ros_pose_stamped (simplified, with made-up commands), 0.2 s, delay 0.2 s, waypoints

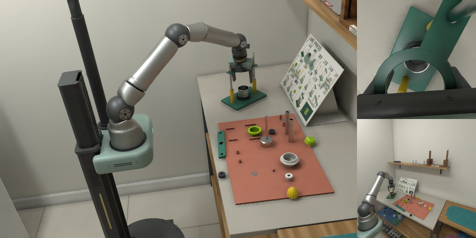R 612 350 117, 8 16 -98, 87 -49 0, 78. Base. Camera 310 -1445 1086, -2 84 -54, 99 -6 -13
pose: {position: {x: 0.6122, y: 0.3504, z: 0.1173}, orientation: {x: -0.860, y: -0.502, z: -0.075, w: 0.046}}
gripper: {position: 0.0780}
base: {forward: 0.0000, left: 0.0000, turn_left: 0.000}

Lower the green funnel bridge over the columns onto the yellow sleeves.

pose: {position: {x: 0.6133, y: 0.3513, z: 0.1063}, orientation: {x: -0.863, y: -0.498, z: -0.075, w: 0.046}}
gripper: {position: 0.0692}
base: {forward: 0.0000, left: -0.0003, turn_left: 0.000}
